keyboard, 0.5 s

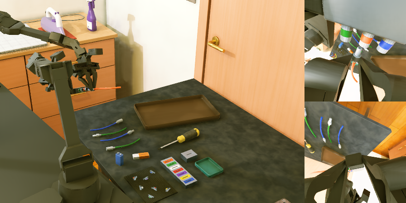R -327 786 1468, 51 81 30, -83 37 41, 27. L -232 778 1487, 42 70 -58, 56 31 77, 13. Camera 1751, 1 49 87, 100 -2 0

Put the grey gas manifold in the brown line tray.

R> a4 s1 q1 x10 L> a9 f5 w7 k2 e2 j3 x10
